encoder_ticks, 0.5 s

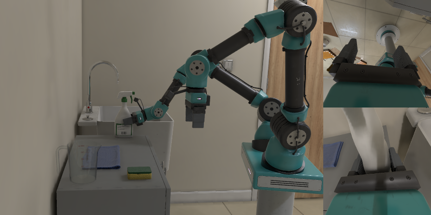R joints 5 50 100 -21 -40 -9, 813 -273 97, 93 26 -28, 26 -96 -1, 56. L joints 13 3 119 -24 56 15, 411 468 274, 0 0 -100, 26 -97 0, 92. Camera 401 1678 529, 10 -98 -17, -99 -11 4
2109,2616,3184,1812,1588,1943,56,2195,2081,3404,1776,2680,2221,92

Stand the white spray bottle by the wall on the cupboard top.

2098,2599,3172,1815,1617,1951,50,2195,2081,3404,1776,2680,2221,92
